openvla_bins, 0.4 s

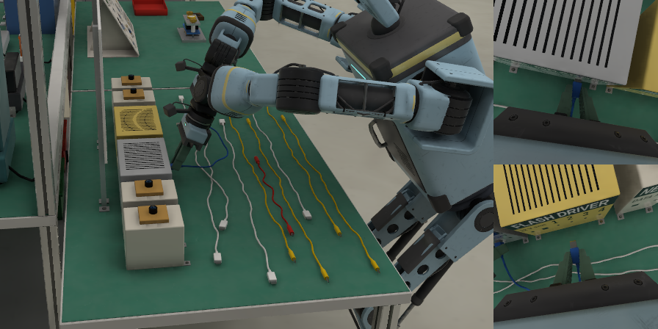R -163 -119 1963, -45 83 33, -19 -45 88, 15. L -179 -3 1808, -45 84 32, -20 -44 88, 15. Base. Camera 868, 5 -89 -45

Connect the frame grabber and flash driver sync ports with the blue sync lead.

128 128 128 128 128 128 0 119 128 126 128 126 131 0 128 128 128
